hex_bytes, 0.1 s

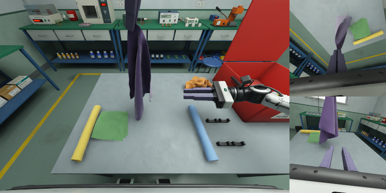R 206 347 330, -93 26 26, 27 0 96, 30. L -38 65 329, -23 92 31, -40 20 -89, 2. Base. Head 0 48. Camera 1300, 0 74 67, 100 0 0

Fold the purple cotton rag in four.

800800800800800800C4C800800800800800800FF0800800800800800
